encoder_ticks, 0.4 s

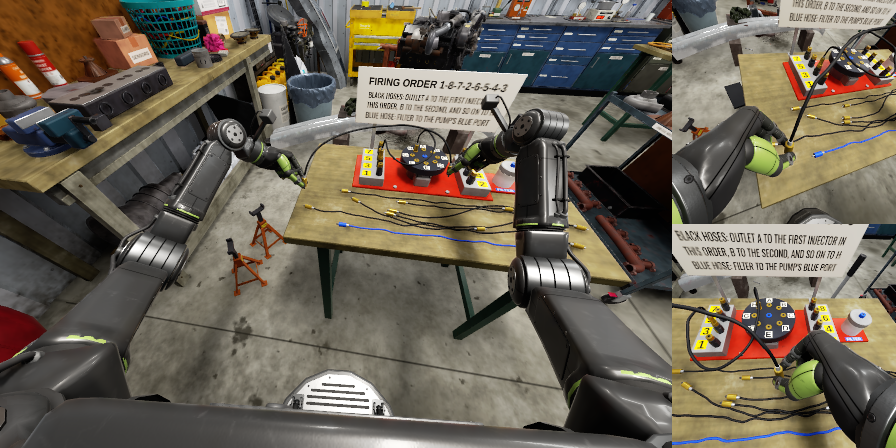R joints 55 23 -6 70 32 -88 39, 659 -299 181, 8 51 -85, 88 -44 -18, 2, tips 16 34 124, 16 57 126, 7 45 63, -10 43 56, -22 42 51. L joints 57 25 -31 70 68 -79 33, 609 131 155, -27 -62 -74, -96 11 26, 2, tips 16 -34 124, 16 -57 126, 6 -45 62, -11 -43 56, -22 -42 51. Torso joints 454. Base. Head 3 49. Camera 100 6 570, 65 4 -76, 6 -100 0
2673,2313,1982,2845,2415,1049,2490,2,16,34,124,16,57,126,7,45,63,-10,43,56,-22,42,51,2692,2337,1699,2844,2827,1147,2423,2,16,-34,124,16,-57,126,6,-45,62,-11,-43,56,-22,-42,51,454,0,0,2048,2084,2609

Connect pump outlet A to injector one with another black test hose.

2678,2313,1982,2828,2416,1057,2484,0,18,48,120,19,42,121,7,45,63,-11,42,56,-21,41,51,2696,2331,1697,2833,2825,1151,2419,0,15,-47,120,18,-44,121,6,-45,63,-11,-43,55,-22,-42,51,454,46,-49,2048,2083,2609
